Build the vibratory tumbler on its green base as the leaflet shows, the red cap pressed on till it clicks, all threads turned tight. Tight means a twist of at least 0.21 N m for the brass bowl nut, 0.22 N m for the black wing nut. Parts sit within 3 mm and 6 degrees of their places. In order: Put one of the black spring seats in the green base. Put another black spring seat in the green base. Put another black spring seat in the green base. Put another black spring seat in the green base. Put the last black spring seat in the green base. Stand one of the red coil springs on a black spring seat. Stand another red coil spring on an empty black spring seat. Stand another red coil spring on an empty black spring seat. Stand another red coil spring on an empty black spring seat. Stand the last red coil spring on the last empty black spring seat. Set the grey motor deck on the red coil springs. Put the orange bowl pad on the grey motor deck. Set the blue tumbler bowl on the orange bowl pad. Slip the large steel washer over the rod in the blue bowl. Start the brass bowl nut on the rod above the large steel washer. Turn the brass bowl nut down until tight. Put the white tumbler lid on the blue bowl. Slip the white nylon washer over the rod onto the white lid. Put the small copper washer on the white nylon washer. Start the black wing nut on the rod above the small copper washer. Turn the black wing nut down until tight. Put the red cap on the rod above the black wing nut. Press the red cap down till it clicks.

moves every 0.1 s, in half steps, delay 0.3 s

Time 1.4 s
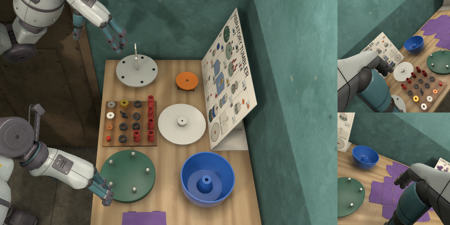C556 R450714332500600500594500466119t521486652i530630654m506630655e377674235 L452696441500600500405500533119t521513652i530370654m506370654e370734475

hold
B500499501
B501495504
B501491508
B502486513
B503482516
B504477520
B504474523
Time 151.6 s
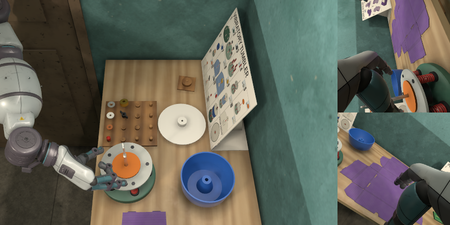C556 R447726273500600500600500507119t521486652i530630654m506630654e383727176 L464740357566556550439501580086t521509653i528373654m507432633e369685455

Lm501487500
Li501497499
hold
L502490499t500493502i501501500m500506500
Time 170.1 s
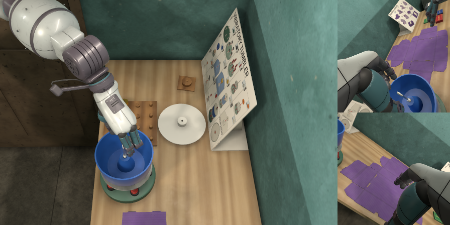C556 R447726273500600500600500507119t521486652i530630654m506630654e383727176 L474712365505600501431503572061t521495655i529387657m507439627e369665459

Lt500504499m501501493
hold
L496500511t500493501i499504501
L493498529500502500500t500489501i499507501
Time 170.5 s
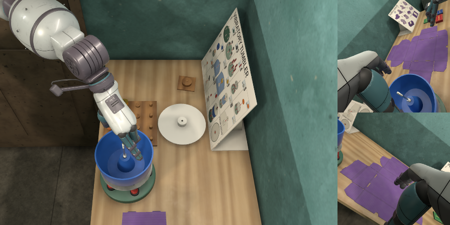C556 R447726273500600500600500507119t521486652i530630654m506630654e383727176 L474712365505600501431503572085t521513652i522371653m508445595e369665459

L486504559500506500500t500487501i499510501e460490521
L478514585498508499500t500489501i500510501e441490528
L475526603498508501500i500510500
L474536607498508501500i500510500
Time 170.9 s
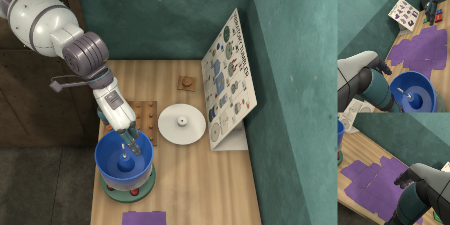C556 R447726273500600500600500507119t521486652i530630654m506630654e383727176 L473712371505600501432503574072t521505653i521379654m509445593e365664461

L475548603498508501500t500500498i500510500
L477550602499508502500t500496499i500510494
L477560595499508502500t500492500i501511489
L480572586500506500500t500491499i503510484e464502510
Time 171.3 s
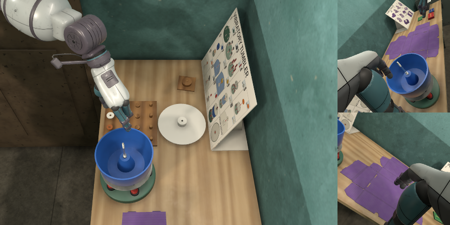C556 R447726273500600500600500507119t521486652i530630654m506630654e383727176 L467719393505600499437504578058t522497654i521392655m509445593e350664467

L480584578500506500500t500490493i503509486
L483584576499506502500t501490486i502509491
L482586574499506502500t502490482i501503497
L484586574500506500500t502491486i501503499
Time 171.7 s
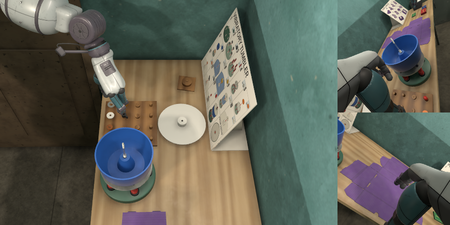C556 R447726273500600500600500507119t521486652i530630654m506630654e384727176 L463734412505600498441505581040t522487652i524407638m509445593e341665469

L483580570500506500500t501491492i500503500
L485570562500504500500t500497497i500503500
L489560551500504500500t500499499
L490552539t501500500
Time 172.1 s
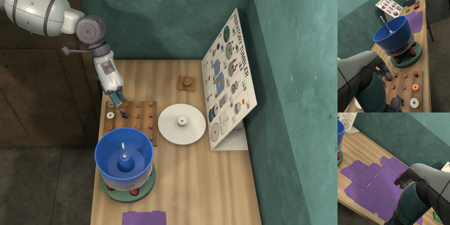C556 R447726273500600500600500507119t521486652i530630654m506630654e384727176 L459752428504600497445505584025t524474634i525412635m509445593e339669469

L493542523t500497500e507506498
L496530511i500503499m500500499
L501518504t500499500i500500501
Lt500499500i500501500
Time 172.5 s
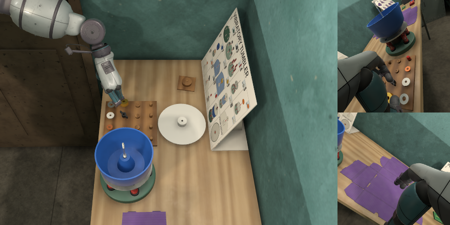C556 R447726273500600500600500507119t521486652i530630654m506630654e384727176 L456763436504600496447505585022t524472633i525414635m509445593e339672469

Li500499500
Li500499500
Li500499500
L498508499500502500500
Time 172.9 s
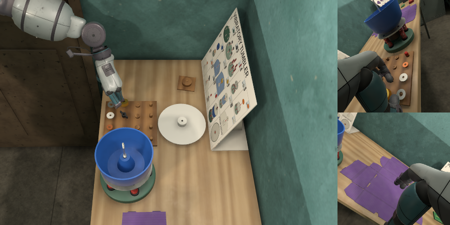C556 R447726273500600500600500507119t521486652i530630654m506630654e384727176 L457766437504600497447505585020t524470633i525415635m509445593e340673468

L498520501
L498530501
L499532502
L500530500
L501522498
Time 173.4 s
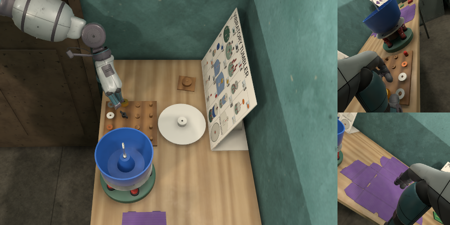C556 R447726273500600500600500507119t521486652i530630654m506630654e384727176 L456768437504600497448505585020t524470633i525414635m509445593e340674468

L499514498502500501500
hold
hold
hold
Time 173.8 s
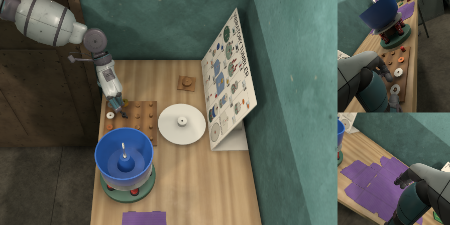C556 R447726273500600500600500507119t521486652i530630654m506630654e384727176 L456774437504600496448505585020t524470633i525414635m509445593e342676467

Lt500497500i500503500
Lt500495500i501505500
hold
Li501505500
Lt500498500i500505500
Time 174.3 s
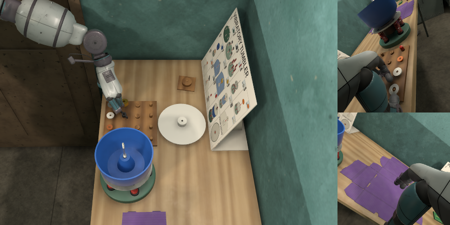C556 R447726273500600500600500507119t521486652i530630654m506630654e384727176 L456774437504600497448504585018t524469633i525416635m509445592e342676467

Li500505500
Lt500498500i500505500
Lt500497500i501505500
Lt500501500i500501500
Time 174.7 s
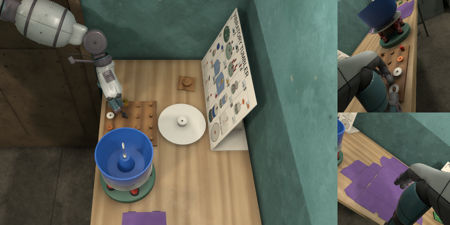C556 R447726273500600500600500507119t521486652i530630654m506630654e384727176 L456774437504600497448504585010t524464633i526422635m509445592e342676467

Lt500499499i500502498m500500499
Lt500497498i500503497m500501496
Lt500496498i501504498
L500498500m500500496
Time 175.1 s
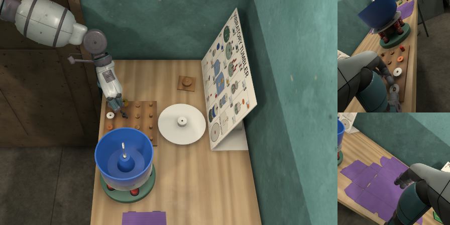C556 R447726273500600500600500507119t521486652i530630654m506630654e384727176 L456774437504600497448504585009t524465633i526424636m509445592e342676467

L500494500m500500496
L502486501m500500496
L500474500m500500496
L503458490
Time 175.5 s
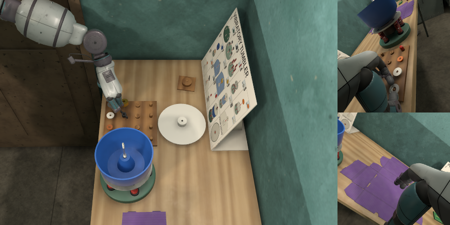C556 R447726273500600500600500507119t521486652i530630654m506630654e384727176 L456774437504600497448504585009t524464633i527424635m509446587e341676467

L506446473t500497499m500499497
L513438452
L519430432e510478501
L522426421
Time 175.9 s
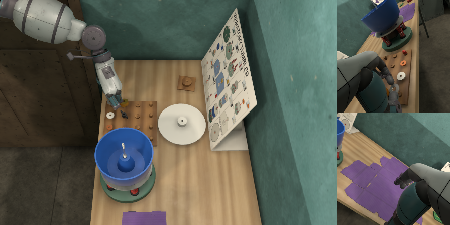C556 R447726273500600500600500507119t521486652i530630654m506630654e384727176 L457766435504600497448504585009t524464633i527424635m509446583e340673468

L523426419
L521430419
L523426419
L523426417
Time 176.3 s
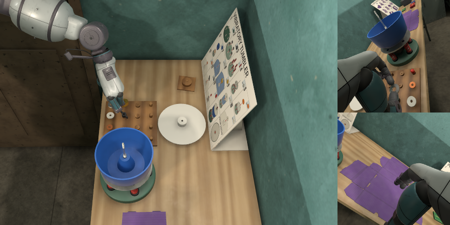C556 R447726273500600500600500507119t521486652i530630654m506630654e383727176 L461751419504600498447504585009t524464633i527424635m509445582e343670468

L523428417498500499500e536486490
L523430417
L524432413
L522440413
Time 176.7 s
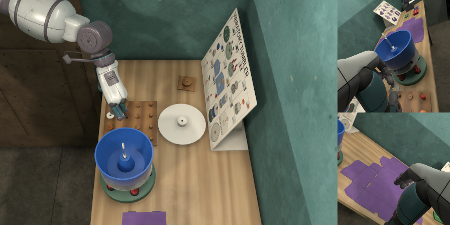C556 R447726273500600500600500507119t521486652i530630654m506630654e383727176 L466735401504600497447504585009t524464633i527424635m509445582e349668466

L525440411
L523446417e555488479
L519456424e550486480
L518470434
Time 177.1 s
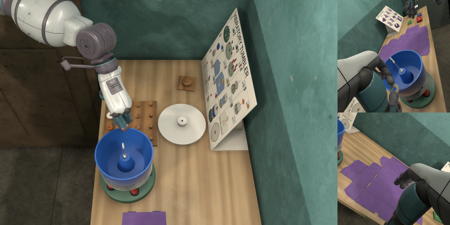C556 R447726273500600500600500507119t521486652i530630654m506630654e383726176 L471721383504600497447505585009t524464633i527424635m509445582e360667463

L515486444
L510500459
L508510475
L504512489
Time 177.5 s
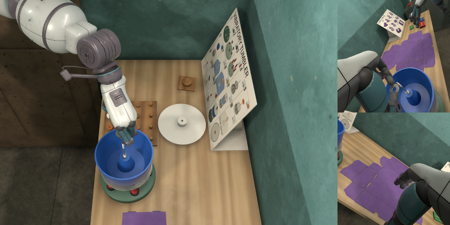C556 R447726273500600500600500507119t521486652i530630654m506630654e384727176 L475715368504600497447504585009t524464633i527424635m509445582e370665458

hold
hold
hold
hold
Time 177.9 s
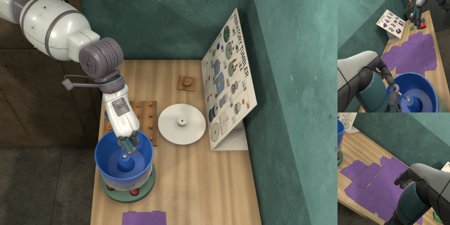C556 R447726273500600500600500507119t521486652i530630654m506630654e384727176 L476716365504600497447505585009t524464633i527424635m509445582e372666457

L500504500
L500510500
L500516500
L500522500
L502534501
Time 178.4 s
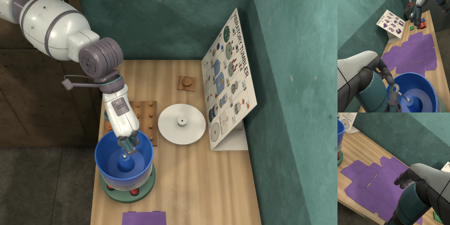C556 R447726273500600500600500507119t521486652i530630654m506630654e384727176 L476717365504600497447505585009t524464633i527424635m509445582e372667457

L502546501
L500552500e498510499
L500550500
L500536500
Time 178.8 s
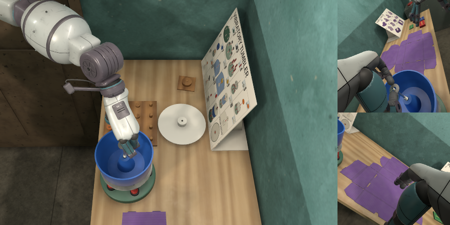C556 R447726273500600500600500507119t521486652i530630654m506630654e384727176 L476723365504600497447505585009t524464633i527424635m509445582e372669457

L500526500
L500514500
hold
hold
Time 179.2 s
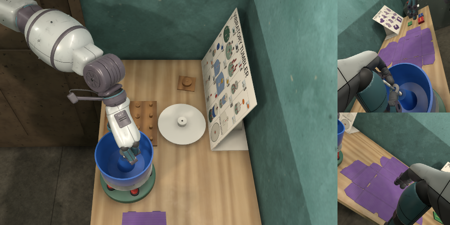C556 R447726273500600500600500507119t521486652i530630654m506630654e383727176 L476732365504600497447505585009t524464633i527424635m509445582e372671456

hold
hold
hold
L500506500
L500512500
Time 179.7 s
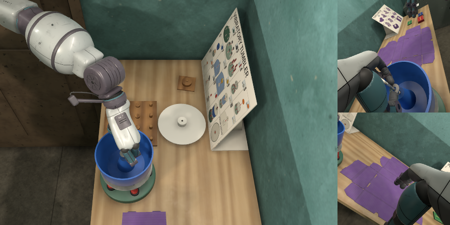C556 R447726273500600500600500507119t521486652i530630654m506630654e383727176 L476733365504600497447505585009t524464633i527424635m509445582e372672456

L500518500
L500520500
L500518500
L500514500
L500508500
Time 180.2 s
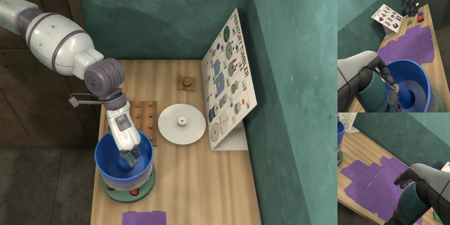C556 R447726273500600500600500507119t521486652i530630654m506630654e383727176 L476736365504600497447505585009t524464633i527424635m509445582e372673456

hold
hold
Li500503499m500500499
Lt500499500i500501500
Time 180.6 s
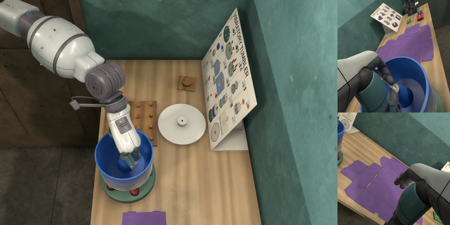C556 R447726273500600500600500507119t521486652i530630654m506630654e383727176 L476739365504600497447505585009t524464633i527424635m509445582e372674456

Lt500501500i500499500m500500501
Lm500500501
Lt500502500i500498500
Lt500504500i499494500m500501504
Lt500506501i499491500m500500507
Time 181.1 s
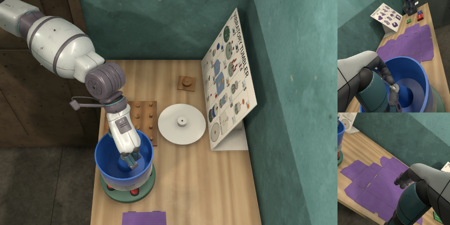C556 R447726273500600500600500507119t521486652i530630654m506630654e383727176 L476739365504600497447505585009t524464633i527424636m509445582e372674456

Lt500504500m500500507
Lt500501500m500500506
Lm500500504
L500498500m500500503
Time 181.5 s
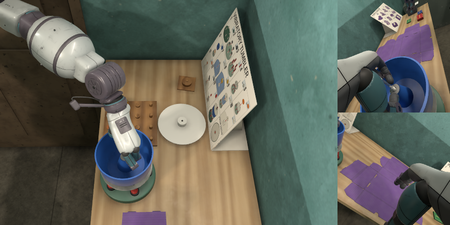C556 R447726273500600500600500507119t521486652i530630654m506630654e383727176 L476739365504600497447505585018t524469634i526417636m509446587e372674456

L500488500
L500472500
L500446500
L498426499e501470504
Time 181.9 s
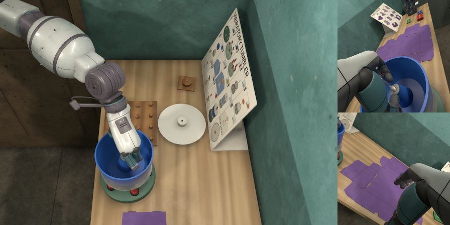C556 R447726273500600500600500507119t521486652i530630654m506630654e383727176 L476738365504600497447505585019t524469633i526414636m509446592e372674456

L498422499e501468504
L500430500e504476501
L500444500e504480501
L502452501
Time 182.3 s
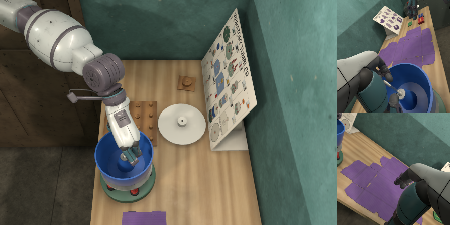C556 R447726273500600500600500507119t521486652i530630654m506630654e383726176 L476726365504600497447505585019t524469633i526414636m509446593e371668457

L502464501
L500476500
hold
L500496500
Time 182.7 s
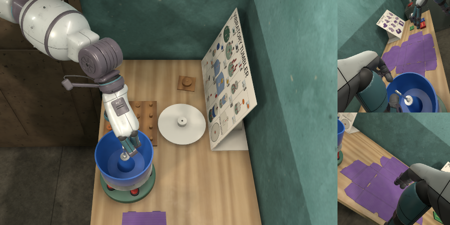C556 R447726273500600500600500507119t521486652i530630654m506630654e383727176 L476714365504600497447505585019t524469633i526414636m509446593e372665457

L500500500
hold
hold
Lt500503504i499495506m500500505
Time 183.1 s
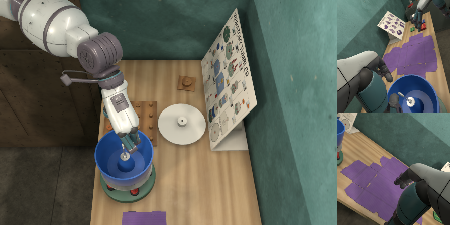C556 R447726273500600500600500507119t521486652i530630654m506630654e383727176 L476712365504600497447505585019t524469633i526414636m509446593e372665457

Lt500514515i501482516m499498525
Lt501527520i501466518m498472551
Lt501536514i504464510m500433554
Lt499531504i506480503m501436535
Lt496518498i507494500m503452510
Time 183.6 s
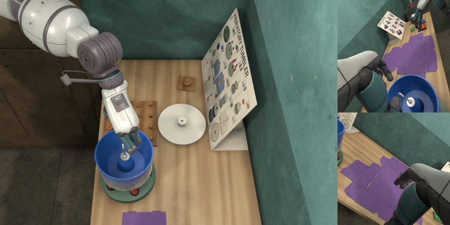C556 R447726273500600500600500507119t521486652i530630654m506630654e383727176 L476712365504600497447505585044t525483648i525394652m507442620e372665457

Li505497499m501479500
hold
hold
L499494518499496502500t500492502i501499500m500503500
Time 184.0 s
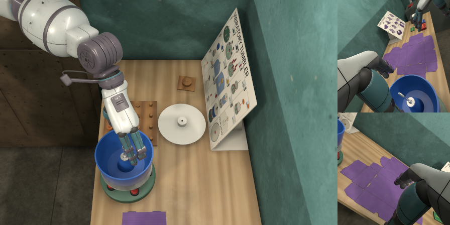C556 R447726273500600500600500507119t521486652i530630654m506630654e383727176 L476712365504600497447505585119t522513652i533375655m509373655e372665457

L495490536498490501500t500489502i501503500m500507500
L491496564495484503500t500487501i500506499m500510500
L489510583494478505500t500488500i500509499m500511500
L490528593494474505500t500490500i500509499m500511500e437494529
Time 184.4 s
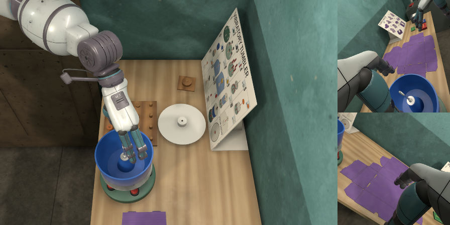C556 R447726273500600500600500507119t521486652i530630654m506630654e383727176 L476711369503600496444505583113t521508653i534376655m509373655e369664459

L488546593494476505500t500490500i500509500m500511500
L488554593495476503500t500490500i500510500m500511500
L489558591495476503500t500489500i500510500m500511500
L490560587495476503500t500490500i500511500m500511500
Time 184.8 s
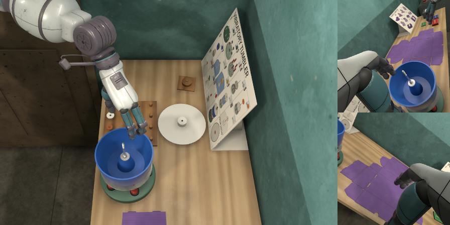C556 R447725273500600500600500507119t521486652i530630654m506630654e383726176 L473716387501600492431507572086t522494654i534388655m509387655e357664464

L489566583493478502500t500491500i500511500m500511500
L491570579493478502500t500492500i500511500m500511500
L489572578495480503500t500492500i500511500m501511500e466502508
L489574576496480501500t500492500i500505500m501505500e470500508
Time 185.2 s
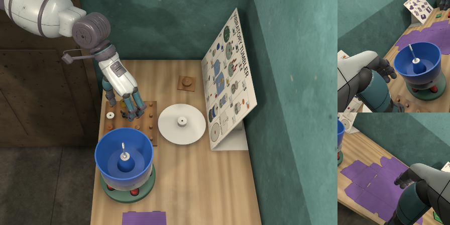C556 R447726273500600500600500507119t521486652i530630654m506630654e383726176 L471729405501599487420508559060t522481653i533401655m509401655e345666468

L491574577496480501500t500498500i500505500m500505500
L490572572496480501500t500497500
L491566570496480501500t500498499m500503499
L491562564496482499500t500499500m500501500
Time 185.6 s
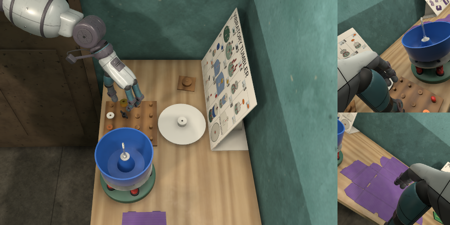C556 R447726273500600500600500507119t521486652i530630654m506630654e383727176 L469745422501599483412509546042t522473654i533411655m509410655e339667469

L492554554498486499500t500499500
L494546540498490499500
L496540526498492499500
L498532514
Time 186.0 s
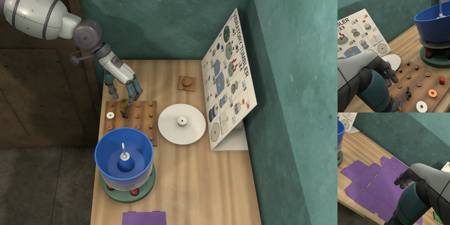C556 R447726273500600500600500507119t521486652i530630654m506630654e383727176 L467758435504598480406510534038t522472653i533413655m509413655e336669470

L500520506
L499510502
L500504500
hold
